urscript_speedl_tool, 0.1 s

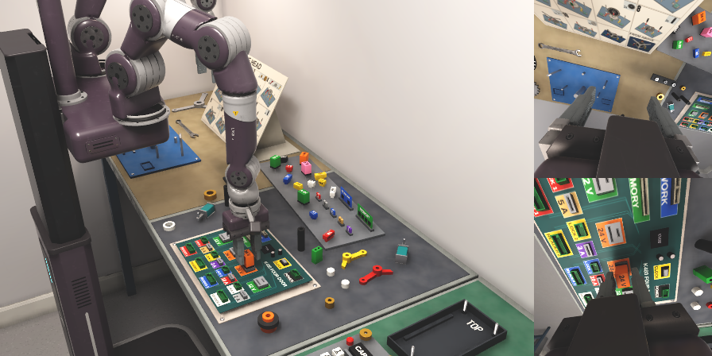R -69 797 1083, 0 100 0, 90 0 44, 31. L -193 557 1688, 0 100 0, 51 0 -86, 94. Base. Camera 846, -1 48 88, 100 3 0

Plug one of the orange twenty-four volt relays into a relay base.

speedl(in_tool([0.000, 0.000, 0.000, 0.00, 0.00, 0.00]), a=5) # right
rq_move(172) # right
speedl(in_tool([0.000, 0.000, 0.000, 0.00, 0.00, 0.00]), a=5) # left
rq_move(0) # left
set_base([0.000, 0.000, 0.00])
